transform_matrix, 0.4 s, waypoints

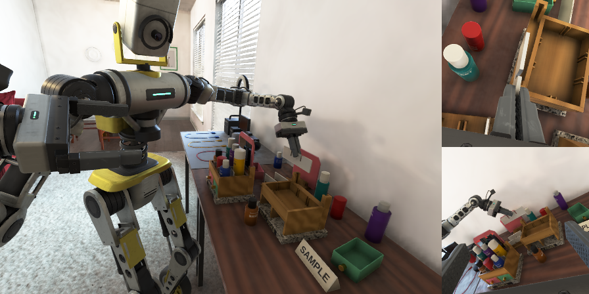R 309 -278 379, 47 88 -10, 79 -47 -39, 110. L 485 301 205, 44 -36 -82, -64 -77 -1, 3. Base. Camera 599 -487 473, -46 83 -33, 86 50 5
right matrix: 0.392 0.793 0.466 0.309 -0.102 -0.466 0.879 -0.278 0.914 -0.392 -0.102 0.379; gripper: 0.110
left matrix: 0.625 -0.644 0.441 0.485 -0.532 -0.765 -0.363 0.301 0.571 -0.007 -0.821 0.205; gripper: 0.003
base: 0.000 0.000 0.000

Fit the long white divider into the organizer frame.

right matrix: 0.392 0.793 0.466 0.308 -0.102 -0.466 0.879 -0.278 0.914 -0.392 -0.102 0.379
left matrix: 0.593 -0.690 0.414 0.501 -0.566 -0.723 -0.396 0.201 0.573 0.000 -0.820 0.197; gripper: 0.000
base: 0.000 0.000 0.001
